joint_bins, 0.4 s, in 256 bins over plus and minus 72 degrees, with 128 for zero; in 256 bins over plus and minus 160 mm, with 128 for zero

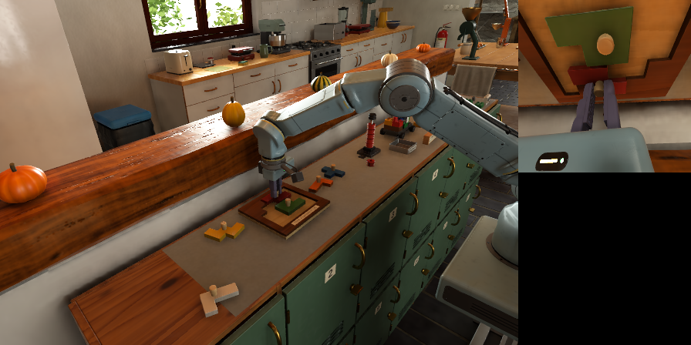R joints -35 50 -14 70 -8 72 -8, 621 298 41, 0 0 -100, -15 99 0, 14. Torso joints 540. Camera 55 873 541, 65 -60 -47, -70 -71 -6

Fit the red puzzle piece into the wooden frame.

128 128 128 128 128 127 128 36 128
